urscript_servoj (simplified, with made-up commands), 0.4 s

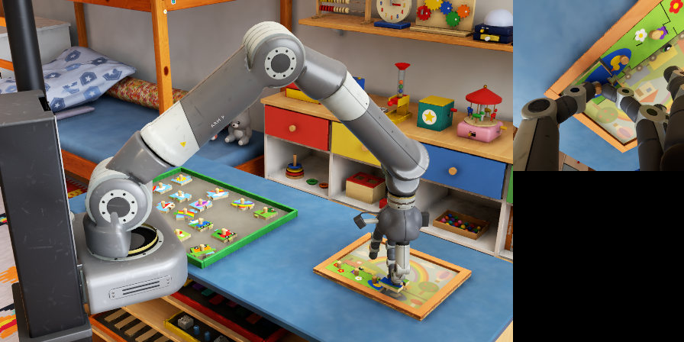R joints 15 44 9 93 -22 51 -85, 648 -79 65, 0 0 -100, 37 93 0, 6, tips 0 -16 175, 30 95 177, 0 13 178, -30 95 176. Torso joints 740. Base. Camera -130 -1078 845, 37 84 -39, 91 -40 -2
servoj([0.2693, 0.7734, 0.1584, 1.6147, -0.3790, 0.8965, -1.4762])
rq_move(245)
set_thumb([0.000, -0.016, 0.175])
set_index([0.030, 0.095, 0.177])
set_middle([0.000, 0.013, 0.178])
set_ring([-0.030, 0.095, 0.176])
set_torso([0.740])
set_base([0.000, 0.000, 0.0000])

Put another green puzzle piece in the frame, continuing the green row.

servoj([0.2672, 0.8017, 0.1561, 1.6119, -0.3769, 0.8659, -1.4635])
rq_move(255)
set_thumb([0.000, -0.006, 0.171])
set_index([0.030, 0.095, 0.176])
set_middle([0.000, -0.005, 0.170])
